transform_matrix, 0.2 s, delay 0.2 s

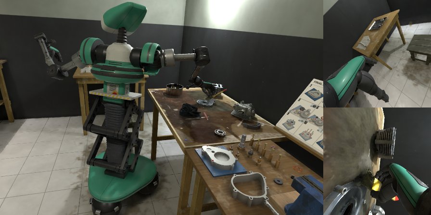R 458 -596 52, -26 -69 -67, 93 -36 1, 37, tips 14 20 124, 22 71 125, 5 72 126, -13 66 121, -28 67 109. L 242 677 227, 0 0 -100, -100 0 0, 96, tips 15 12 123, 21 -106 124, 4 -106 125, -13 -107 122, -28 -104 102. Base. Camera -1135 -585 581, 89 22 -39, 27 -96 6
right matrix: 0.244 0.934 -0.263 0.458 0.625 -0.358 -0.694 -0.596 -0.742 0.005 -0.671 0.052; gripper: 0.037; thumb: 0.014 0.020 0.124; index: 0.022 0.071 0.125; middle: 0.005 0.072 0.126; ring: -0.013 0.066 0.121; little: -0.028 0.067 0.109
left matrix: 0.000 -1.000 0.001 0.242 -1.000 0.000 -0.001 0.677 0.001 -0.001 -1.000 0.227; gripper: 0.096; thumb: 0.015 0.012 0.123; index: 0.021 -0.106 0.124; middle: 0.004 -0.106 0.125; ring: -0.013 -0.107 0.122; little: -0.028 -0.104 0.102
base: 0.000 0.000 0.000

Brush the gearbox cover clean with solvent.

right matrix: 0.245 0.934 -0.259 0.434 0.629 -0.356 -0.691 -0.659 -0.738 0.007 -0.674 0.059; gripper: 0.022; thumb: 0.020 0.059 0.110; index: 0.021 0.049 0.119; middle: 0.005 0.058 0.120; ring: -0.012 0.063 0.120
left matrix: 0.000 -1.000 0.002 0.242 -1.000 0.000 -0.001 0.677 0.001 -0.002 -1.000 0.227
